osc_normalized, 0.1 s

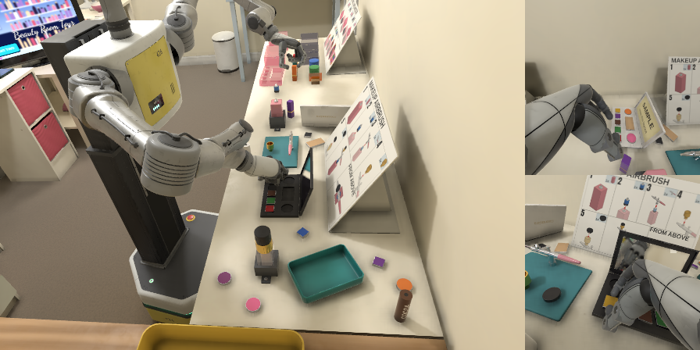R 488 -33 15, -3 39 -92, 99 15 3, 9, tips 17 33 123, 19 68 124, 7 47 73, -11 45 65. L 452 420 199, 24 -53 -82, -91 -42 0, 16, tips 16 -28 122, 18 -73 123, 7 -47 80, -11 -44 71. Base. Camera 803 -876 778, -30 71 -64, 95 30 -10

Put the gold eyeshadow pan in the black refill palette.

[0.000, 0.000, 0.000, 0.000, 0.000, 0.000, 0.89, 0.000, -0.017, 0.002, -0.003, 0.016, 0.006, 0.000, 0.000, 0.000, 0.000, 0.000, 0.000, 0.000, 0.000, 0.000, 0.000, 0.000, 0.000, 0.69, 0.000, 0.000, 0.000, 0.000, 0.000, 0.000, 0.000, 0.000, 0.000, 0.000, 0.000, 0.000, 0.000, 0.000, 0.000]
